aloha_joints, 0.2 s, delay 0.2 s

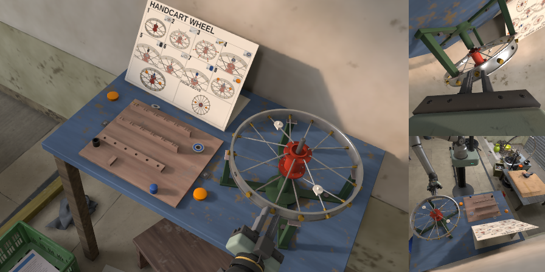R joints 76 65 32 116 -62 -62 14, 548 -298 129, 100 5 -1, -4 90 42, 19. Torso joints 548. Camera 37 -334 916, 61 26 -75, 48 -87 9
[1.329, 1.132, 0.567, 2.022, -1.081, -1.088, 0.252, 0.17, 0.548]

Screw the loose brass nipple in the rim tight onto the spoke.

[1.201, 1.075, 0.421, 2.021, -1.032, -1.214, -0.491, 0.17, 0.548]
